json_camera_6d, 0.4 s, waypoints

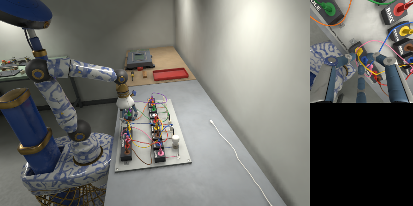R -145 88 1002, 8 84 53, 56 41 -73, 31, tips 0 -24 147, 20 12 146, -20 11 146. Base. Camera 702, -7 -85 -52
{"arm": {"position": [-0.145, 0.088, 1.002], "rotation": [0.828, -0.350, 0.438, 0.556, 0.406, -0.726], "gripper": 0.031, "thumb": [0.000, -0.024, 0.147], "index": [0.020, 0.012, 0.146], "middle": [-0.020, 0.011, 0.146]}, "base": [0.000, 0.000, 0.000]}

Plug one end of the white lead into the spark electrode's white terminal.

{"arm": {"position": [-0.059, 0.031, 0.968], "rotation": [0.901, -0.332, 0.278, 0.429, 0.585, -0.688], "gripper": 0.031, "thumb": [0.000, -0.024, 0.147], "index": [0.020, 0.012, 0.146], "middle": [-0.020, 0.011, 0.146]}, "base": [0.000, 0.000, 0.000]}
